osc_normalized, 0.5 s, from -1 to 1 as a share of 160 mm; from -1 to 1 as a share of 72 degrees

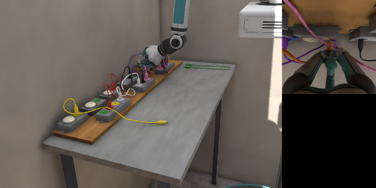R 676 -132 84, 85 -1 -52, 42 61 67, 19, tips 0 22 112, -5 5 129, 6 5 144, 15 -17 85, -6 -5 143. Base. Camera 78 1074 473, 41 -83 -38, -91 -42 -5

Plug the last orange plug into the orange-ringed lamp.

[-0.004, 0.001, -0.013, 0.000, 0.000, 0.000, 0.74, 0.000, 0.000, 0.000, 0.000, 0.000, 0.000, 0.000, 0.000, 0.000, 0.000, 0.000, 0.000, 0.000, 0.000, 0.000, 0.000, 0.000, 0.000]
